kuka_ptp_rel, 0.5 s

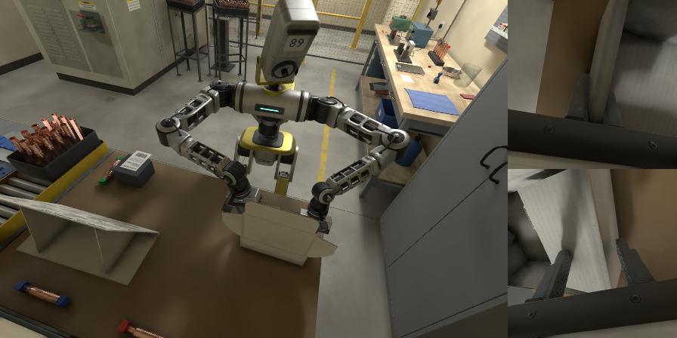R joints 85 23 -92 92 91 -68 74, 459 8 901, 4 33 -94, -10 -94 -33, 56. L joints 99 51 -123 109 62 -50 65, 493 225 844, 42 -5 -91, -11 -99 0, 9. Torso joints 385. Base. Camera 956 59 1630, -71 -8 -70, -18 98 7

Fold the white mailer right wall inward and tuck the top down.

R: PTP_REL {A1 4.66, A2 -10.26, A3 -12.21, A4 0.57, A5 -14.63, A6 -5.52, A7 15.23}
R: GRIP(50.6)
L: PTP_REL {A1 0.20, A2 -0.01, A3 0.05, A4 0.10, A5 0.21, A6 -0.19, A7 -0.08}
L: GRIP(6.2)
SET_torso({t1 -1.4})
